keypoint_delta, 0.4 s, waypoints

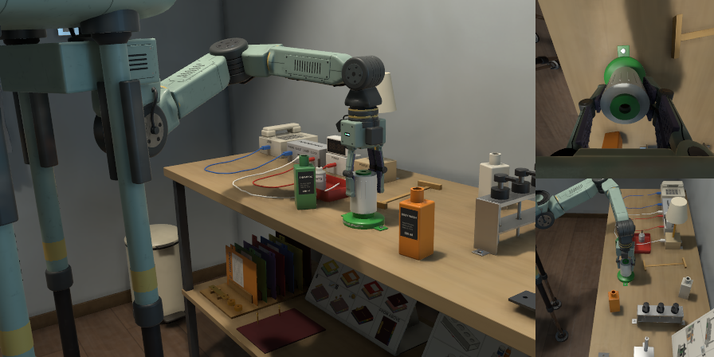R 194 332 1176, -1 100 0, 88 0 48, 56. Camera 1166, -1 25 97, 100 5 0

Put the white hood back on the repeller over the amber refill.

R500509500508499505492499495
